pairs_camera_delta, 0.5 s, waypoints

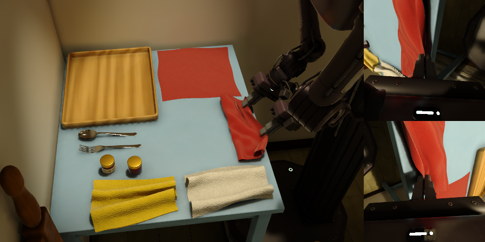R 221 -57 1396, -63 58 52, -77 -35 -54, 2. L 267 36 1313, -64 55 54, 76 35 54, 2. Base. Camera 1039, 0 -66 -75

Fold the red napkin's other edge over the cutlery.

R: position x=-5 y=-4 z=+6 rotation rx=+1.0 ry=+0.3 rz=+1.0 grip=+20 | L: position x=+0 y=+4 z=-3 rotation rx=-1.0 ry=-0.3 rz=-0.4 grip=+20 | base forward=+0 left=+0 turn_left=+0.0
